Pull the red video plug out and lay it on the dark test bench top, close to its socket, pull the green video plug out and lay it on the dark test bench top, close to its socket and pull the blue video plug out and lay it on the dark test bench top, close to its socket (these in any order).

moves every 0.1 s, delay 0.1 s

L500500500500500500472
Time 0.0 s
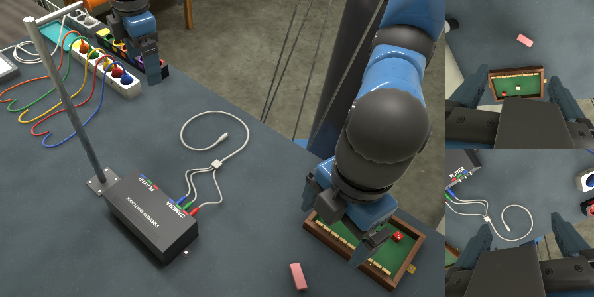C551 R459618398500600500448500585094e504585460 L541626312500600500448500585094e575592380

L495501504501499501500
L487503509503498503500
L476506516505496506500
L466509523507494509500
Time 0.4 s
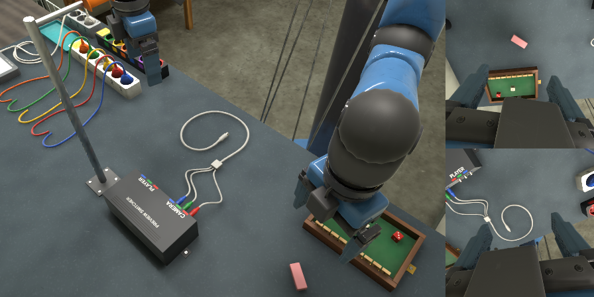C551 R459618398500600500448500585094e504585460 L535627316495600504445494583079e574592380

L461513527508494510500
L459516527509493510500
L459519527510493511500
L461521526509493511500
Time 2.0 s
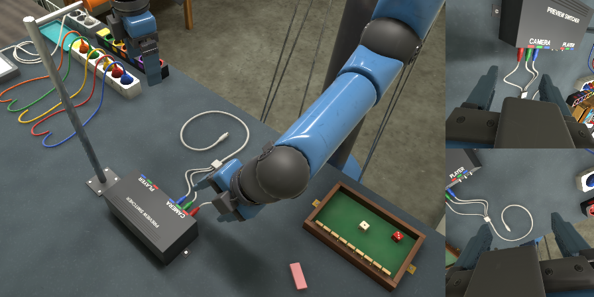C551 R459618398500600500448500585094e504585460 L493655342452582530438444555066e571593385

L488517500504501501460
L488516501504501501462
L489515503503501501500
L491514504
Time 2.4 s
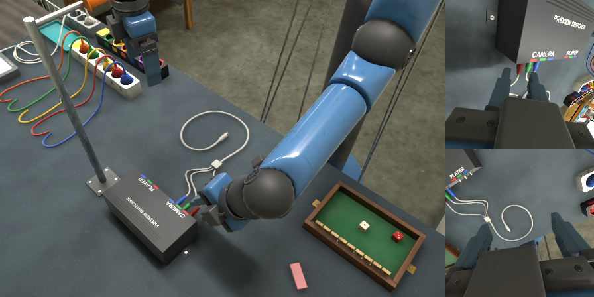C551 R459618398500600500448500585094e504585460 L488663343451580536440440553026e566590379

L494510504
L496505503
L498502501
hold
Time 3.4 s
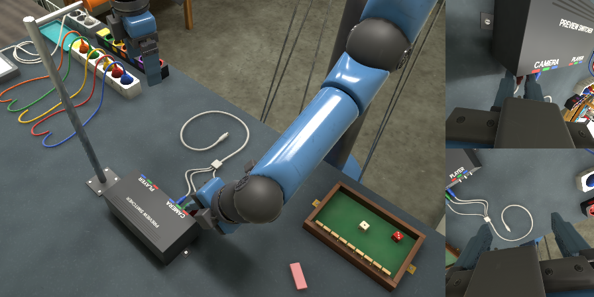C551 R459618398500600500448500585094e504585460 L486666344451579536440439553016e564589377

hold
hold
hold
L501499502
L503499503
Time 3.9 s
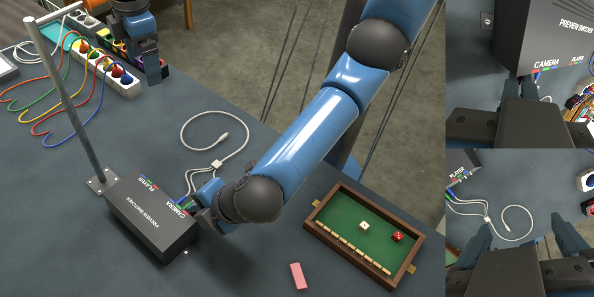C551 R459618398500600500448500585094e504585460 L486666344451580536440440553010e564589378

L505499505
L507499507
L509499510
L510499511
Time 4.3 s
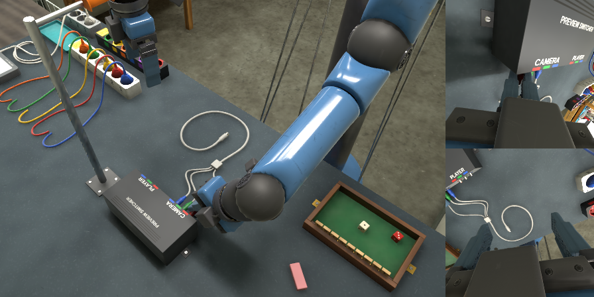C551 R459618398500600500448500585094e504585460 L487666346451580536440440553010e566590380

L506499507
L504500505
hold
hold
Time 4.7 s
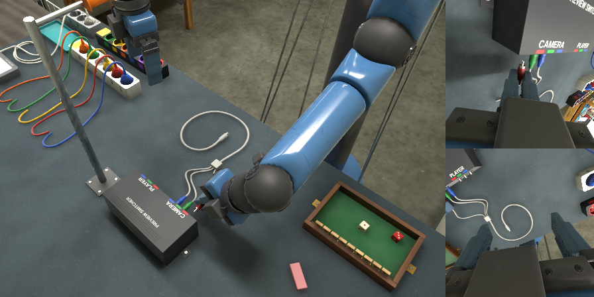C551 R459618398500600500448500585094e504585460 L490666348451580536440440553010e568591383

L500500500
hold
hold
hold
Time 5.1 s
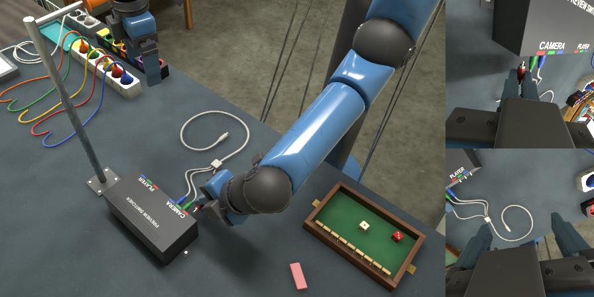C551 R459618398500600500448500585094e504585460 L489666348451579536440439553010e568591383

hold
hold
hold
L505500498495500494500
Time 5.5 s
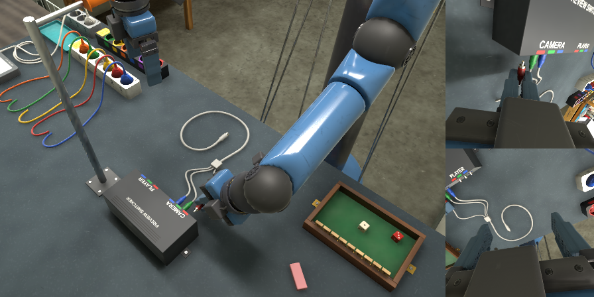C551 R459618398500600500448500585094e504585460 L489666348451579536440439553010e568591383

L511501496490500489500
L514504494488500487500
L515506491487500486500
L515508490487500486500
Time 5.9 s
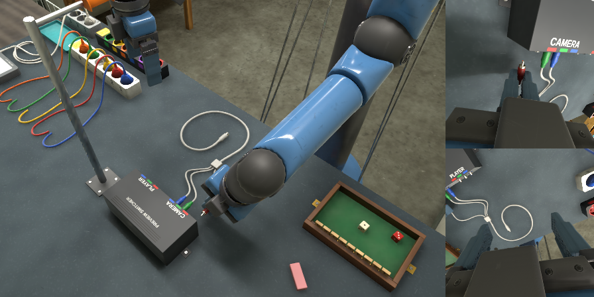C551 R459618398500600500448500585094e504585460 L495668345468592521431462561010e569592386

L514510491488500486500
L511510492488500486500
L508509494488500487500
L506507497489500489500
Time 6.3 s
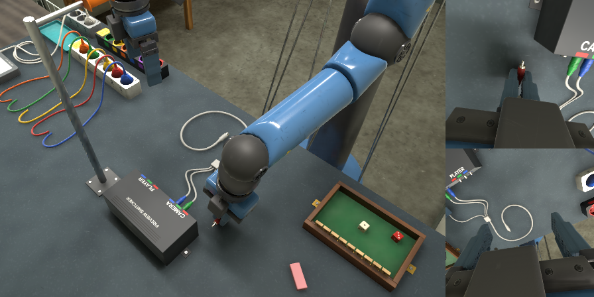C551 R459618398500600500448500585094e504585460 L500672342488599504426489566010e567592387

L503505498492500491500
L501503499495500495500
L500502500498500499510
L501502500500500500500
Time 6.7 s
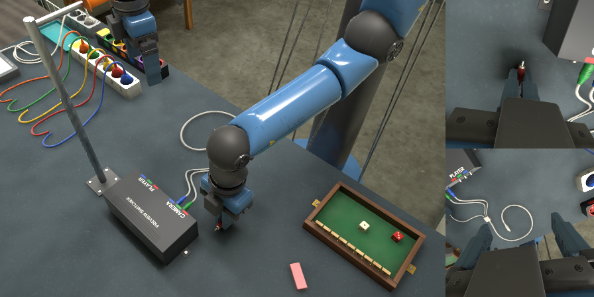C551 R459618398500600500448500585094e504585460 L501674341497600495425501566010e566592388

hold
hold
hold
hold
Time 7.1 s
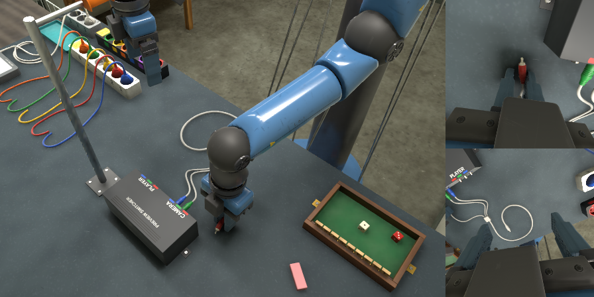C551 R459618398500600500448500585094e504585460 L501674341497600496425500566020e565592388

L499492501501500501500
L497484501502500502500
L493480502506500506500
L489479504511500511500
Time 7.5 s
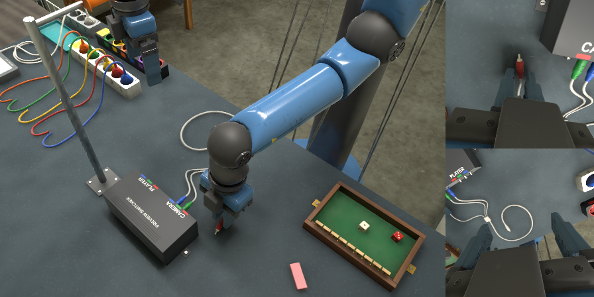C551 R459618398500600500448500585094e504585460 L499668342492600500425494566020e567592388

L484481505512500513500
L479484506512500514500
L477490507513500514500
L477496506513500514500
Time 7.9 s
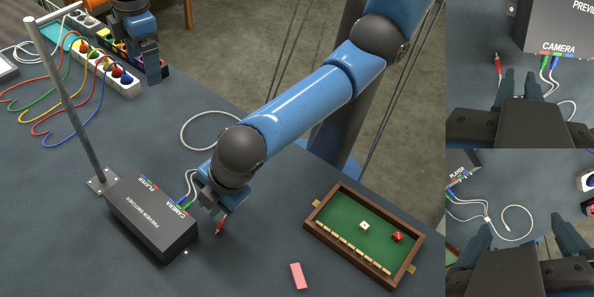C551 R459618398500600500448500585094e504585460 L491662344471594519429466562020e567592385

L480501505512500514500
L485505505512500513500
L489507505510500511500
L493508503506500508500
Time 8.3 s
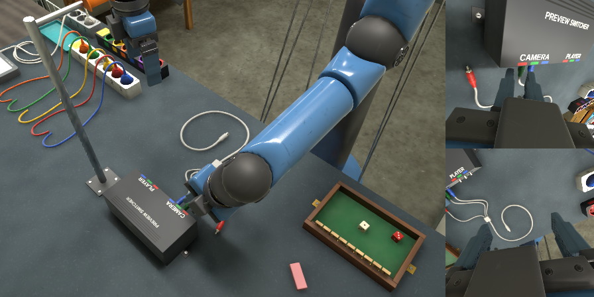C551 R459618398500600500448500585094e504585460 L483664347454582534438443554020e564590380

L496507503503500504500
L497505503
hold
hold
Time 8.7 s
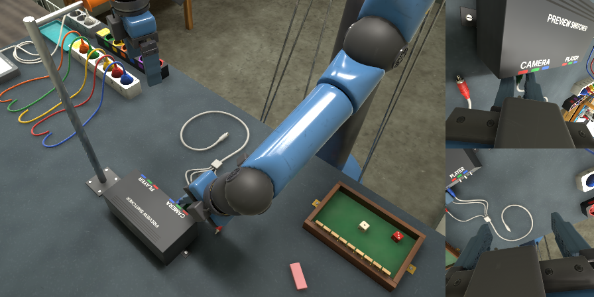C551 R459618398500600500448500585094e504585460 L482666347451579536441439553020e563589379

L501500500500500500481
hold
hold
hold
hold
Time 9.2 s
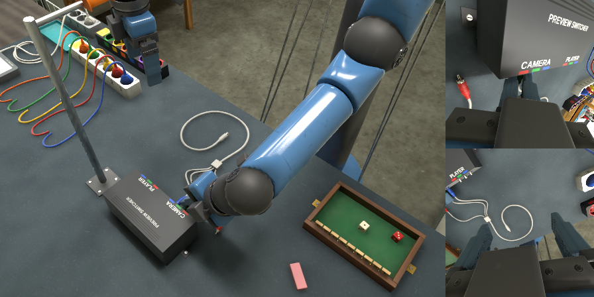C551 R459618398500600500448500585094e504585460 L482666347451579536441439553010e563589379

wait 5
L499499500
hold
hold
L500499501
L501499503
L503499505
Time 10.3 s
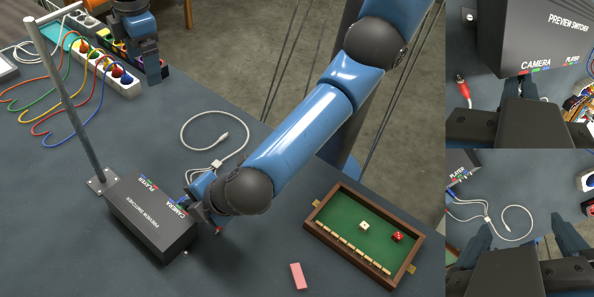C551 R459618398500600500448500585094e504585460 L482666347451580536440440553010e563589379

L505499507
L508499510
L510499512
L508499510
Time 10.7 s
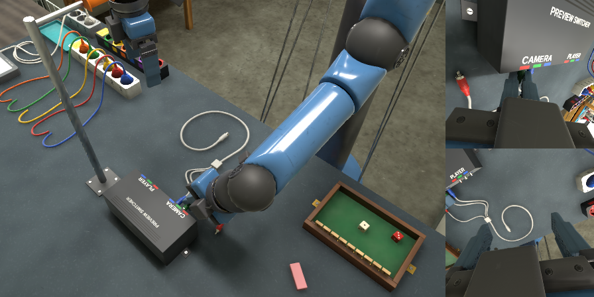C551 R459618398500600500448500585094e504585460 L484666350451579536440439553010e566591382

L504499506
L502500503
hold
L500501499
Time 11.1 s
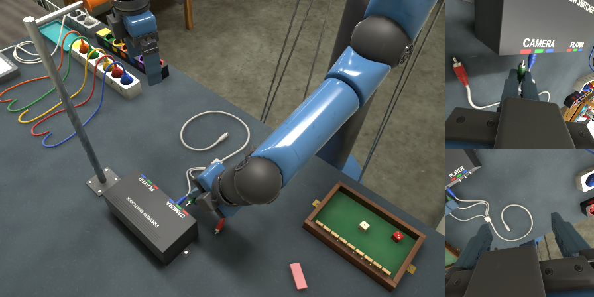C551 R459618398500600500448500585094e504585460 L485666352451579536441439553010e567591383

hold
R501499501
L503500500497500496500
L505501497492500491500
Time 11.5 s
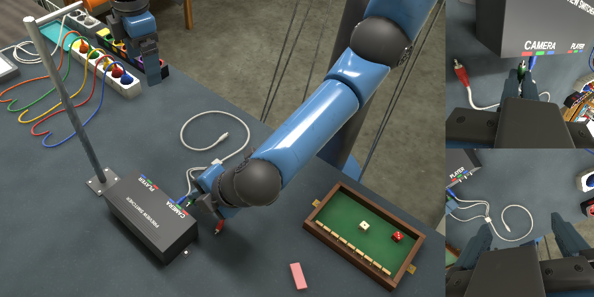C551 R459618398500600500448500585094e504585460 L486666351453581535439442554010e567591384

L507503494488500488500
L510505492487500486500
L511508492488500486500
L510509492488500486500
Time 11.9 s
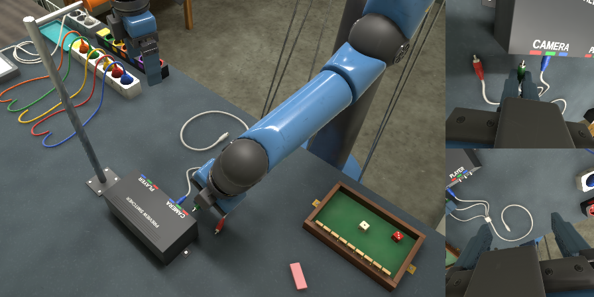C551 R459618398500600500448500585094e504585460 L490669348471594519430465562010e567592386

L509509493487500486500
L507509495487500486500
L505509497489500488500
L503506498491500490500
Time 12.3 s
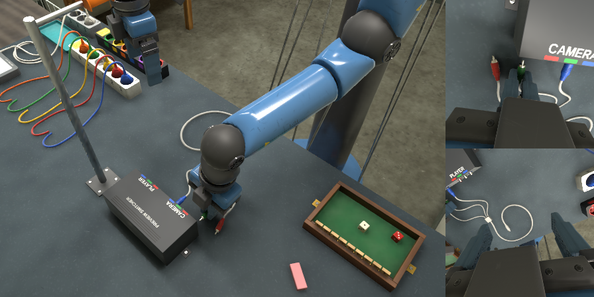C551 R459618398500600500448500585094e504585460 L493673346491600501425492566010e563591387

L501504499494500494500
L501503499498500498510
hold
L500500500500500500500
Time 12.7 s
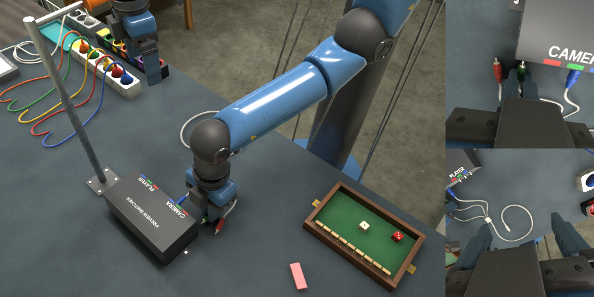C551 R459618398500600500448500585094e504585460 L494674345497600496425500566016e561590387

hold
hold
hold
L499492500
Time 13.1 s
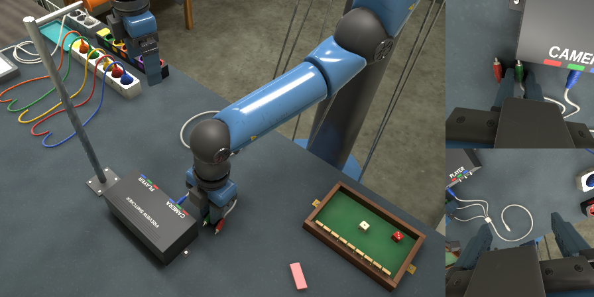C551 R459618398500600500448500585094e504585460 L494674346497600496425500566020e560590387

L498484501
L496479503
L493478505
L486478507
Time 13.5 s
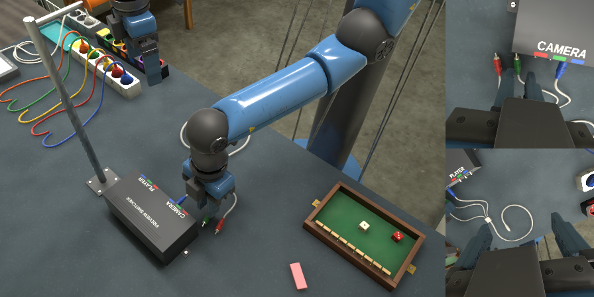C551 R459618398500600500448500585094e504585460 L491666347497600496425500566020e561591388

L481481508
L479488508
L478495508
L483502505
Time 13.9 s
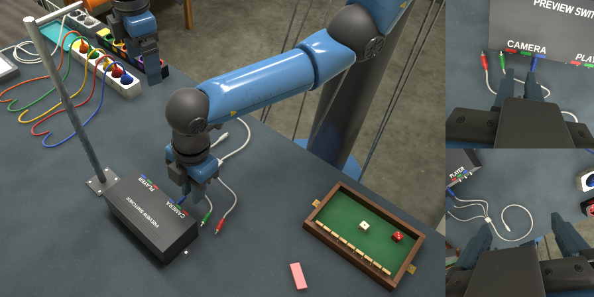C551 R459618398500600500448500585094e504585460 L482660350497600496425500566020e555589387

L488507503
L493510500
L497511499
L499509499
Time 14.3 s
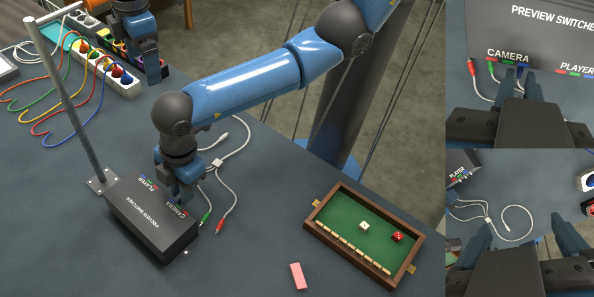C551 R459618398500600500448500585094e504585460 L479665350497600496425500566020e551587386

L500506500
L500503500
hold
hold
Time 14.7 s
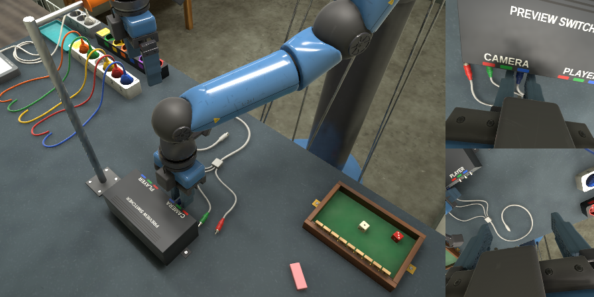C551 R459618398500600500448500585094e504585460 L478666350497600496425500566020e550586385

L501500500500500500481
hold
hold
hold
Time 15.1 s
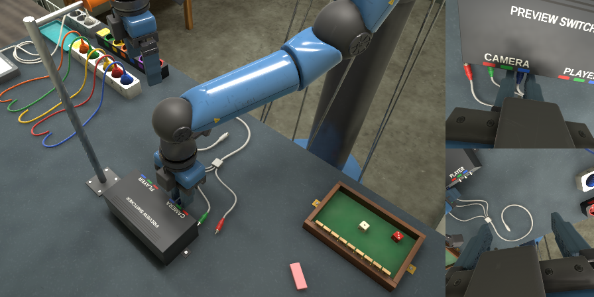C551 R459618398500600500448500585094e504585460 L479666350497600496425500566010e550586385

hold
hold
hold
hold
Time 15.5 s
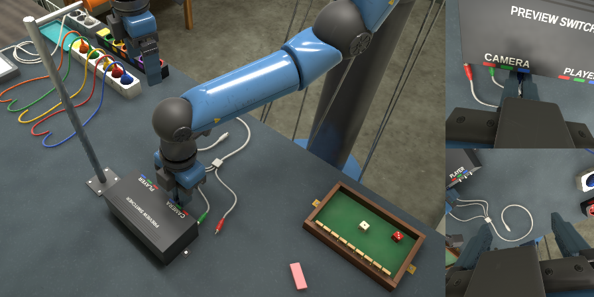C551 R459618398500600500448500585094e504585460 L479666350497600496425500566010e550586385

L501499502
L502499503
L504499505
L507499507
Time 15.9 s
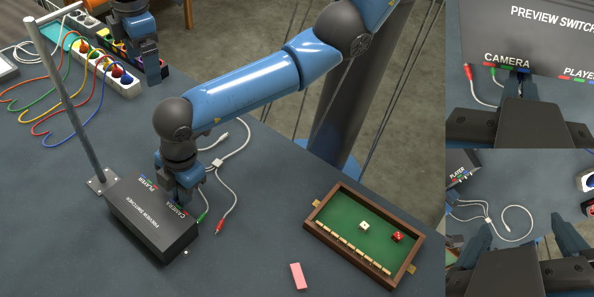C551 R459618398500600500448500585094e504585460 L479666350496600496425500566010e551587386

L509499510
L509499510
L506499507
L504500504
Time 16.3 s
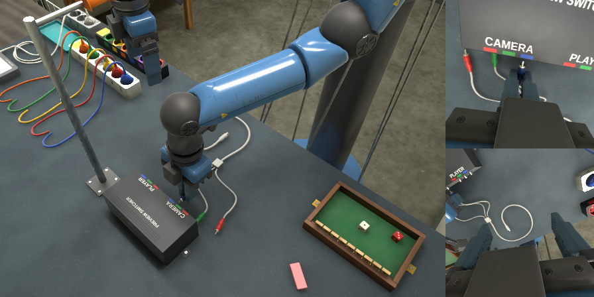C551 R460618399500600500448500585094e504585460 L482666354497600496425500566010e555589388

L502501502
hold
hold
hold
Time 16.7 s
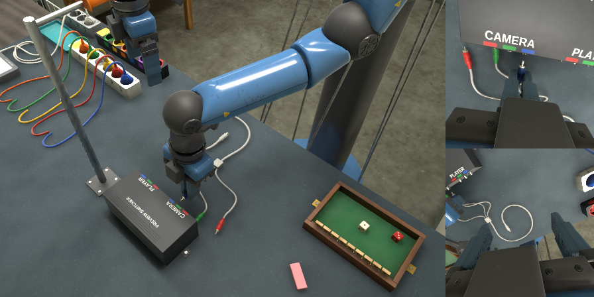C551 R459618398500600500448500585094e504585460 L482666354497600496425500566010e555589388

L502502499
L504505497
L505510495
L505513495
